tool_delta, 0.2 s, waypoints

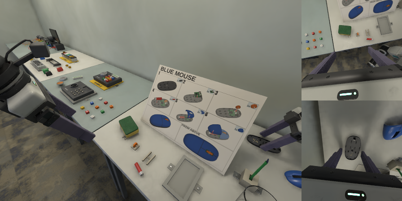R 491 464 347, -30 93 20, -55 0 -83, 74. L -212 275 266, 30 91 30, 71 0 -71, 128. Base. Camera 1329, 0 59 81, 100 0 0

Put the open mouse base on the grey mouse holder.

R500501505500500500500 L500500500 B500500500
